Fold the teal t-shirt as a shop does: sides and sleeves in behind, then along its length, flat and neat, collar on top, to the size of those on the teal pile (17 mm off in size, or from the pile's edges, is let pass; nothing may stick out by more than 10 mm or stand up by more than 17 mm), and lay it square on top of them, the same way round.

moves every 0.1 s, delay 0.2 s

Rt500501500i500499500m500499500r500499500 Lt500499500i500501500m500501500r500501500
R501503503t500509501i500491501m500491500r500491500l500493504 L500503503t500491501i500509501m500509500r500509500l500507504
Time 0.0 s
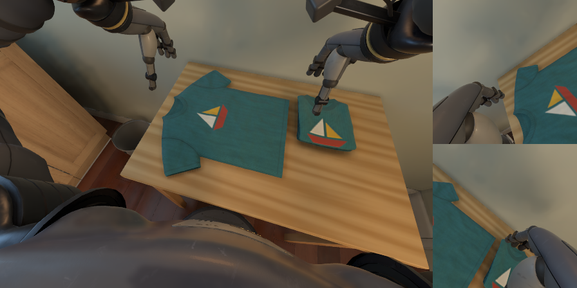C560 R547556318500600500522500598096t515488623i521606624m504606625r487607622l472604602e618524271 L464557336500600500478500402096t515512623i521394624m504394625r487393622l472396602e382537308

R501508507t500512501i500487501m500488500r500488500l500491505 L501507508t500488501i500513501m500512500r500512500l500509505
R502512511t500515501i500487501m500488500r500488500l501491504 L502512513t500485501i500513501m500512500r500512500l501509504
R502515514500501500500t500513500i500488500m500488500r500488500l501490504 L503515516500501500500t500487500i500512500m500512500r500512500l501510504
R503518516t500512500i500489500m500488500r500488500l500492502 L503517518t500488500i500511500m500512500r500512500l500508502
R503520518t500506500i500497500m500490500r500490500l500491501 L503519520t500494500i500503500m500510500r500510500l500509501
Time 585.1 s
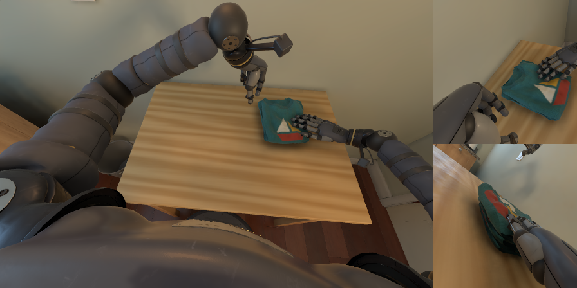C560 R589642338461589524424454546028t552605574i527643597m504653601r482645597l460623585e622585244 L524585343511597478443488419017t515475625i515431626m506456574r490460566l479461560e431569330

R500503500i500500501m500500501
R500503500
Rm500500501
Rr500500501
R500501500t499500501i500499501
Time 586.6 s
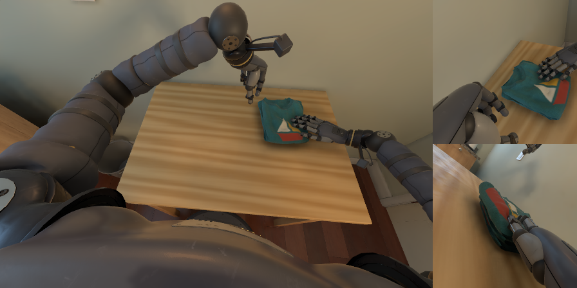C560 R589643338461589524424454546029t550605575i527644594m504654602r482645597l460623585e622586245 L524585343511597478443488419017t515475625i515431626m506456574r490460566l479461560e431569330

Rt500500501i501502498
R500501500t499500500i500501500m501499501
Ri500499502
R500502500i500499503
Ri500498504
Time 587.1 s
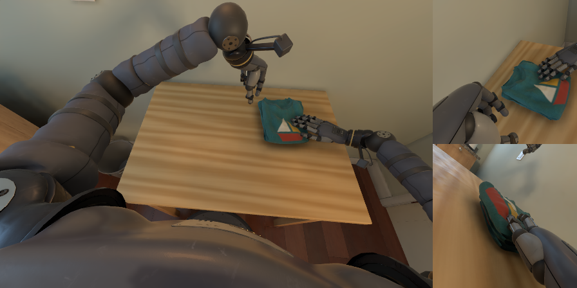C560 R589643338461589524424454546031t551605574i527647591m504654602r482645597l460623585e622586245 L524585343511597478443488419017t515475625i515431626m506456574r490460566l479461560e431569330

R500502500i500497505m500498501
Ri500496505r500500501
hold
hold
Ri500498502m500499502r500499501
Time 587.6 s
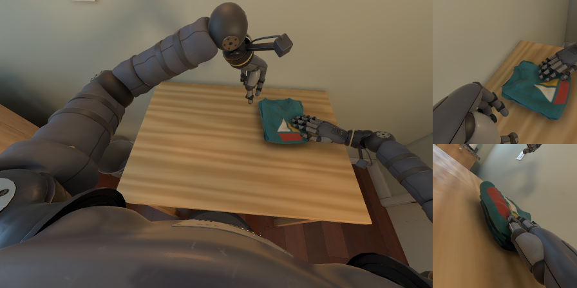C560 R589643338461589524424454546029t551605574i527644597m505653602r482645597l460623585e621586245 L524585343511597478443488419017t515475625i515431626m506456574r490460566l479461560e431569330

hold
R500500500i499498502m500499502
R500497500
R500495500
R500493500i500499501m500500501
R501491500
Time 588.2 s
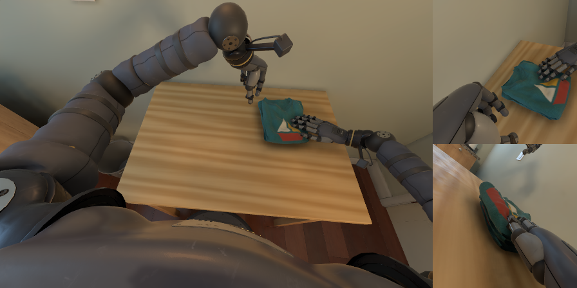C560 R589642338461589524424454546028t551605574i526643598m504653603r482645598l460623585e622586245 L524585343511597478443488419017t515475625i515431626m506456574r490460566l479461560e431569330

R501490500i501500500m500500499
R500489500t503500500i500501499
R500488500t504500500i500501499m500500499
R501487501i500501499m500499500
R502486501500500501500m500499500
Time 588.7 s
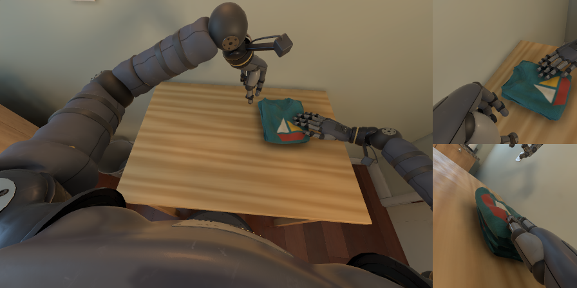C560 R589638338461589524424455546027t552605574i527642598m504651605r482644598l460623585e623583244 L524585343511597478443488419017t515475625i515431626m506456574r490460566l479461560e431569330

R506484502t501499500m500504495
R511483503501500502500m500506493
R515484504502500503500t501500500r500500499
R518487506502500503500
R519492507501500503500
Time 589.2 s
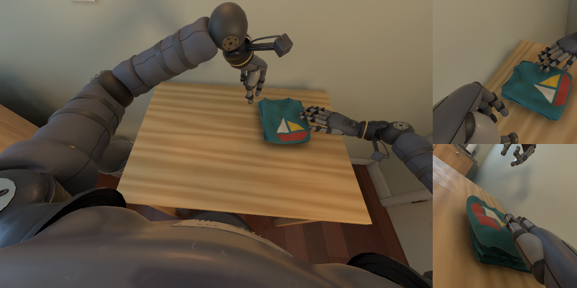C560 R592630339460588525425453546028t555604574i527643597m505649607r482644598l460623585e625580243 L524585343511597478443488419017t515475625i515431626m506456574r490460566l479461560e431569330

R519497508501500503500t499500500m500499500r500501500
R518500508502501503500m500503496r500500501
R518501508502501503500r500500501
R519501508502501502500
R519500509502501502500
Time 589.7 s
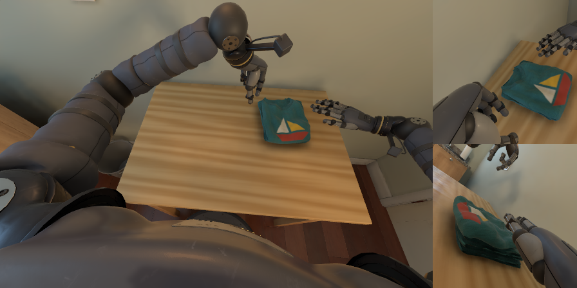C560 R601626343455585528428447545027t555604574i527643597m505648608r482645597l460623585e623581248 L524585343511597478443488419017t515475625i515431626m506456574r490460566l479461560e431569330

R518500509501501502500
R516500509501501502500
R514500508501501501500m500499500
R513500507501501501500m500503496
R508500504
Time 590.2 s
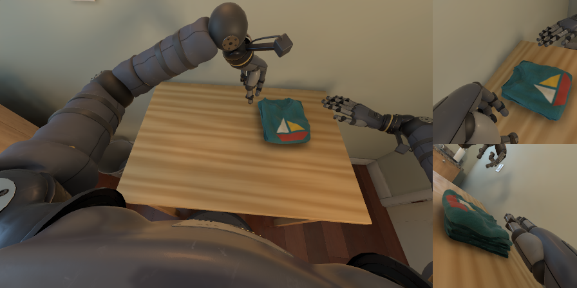C560 R611626347451582531431443544028t555604574i527643597m504650606r482645598l460623585e619581258 L524585343511597478443488419017t515475625i515431626m506456574r490460566l479461560e431569330

hold
R501500500500500500500
hold
hold
L501503504502502499500
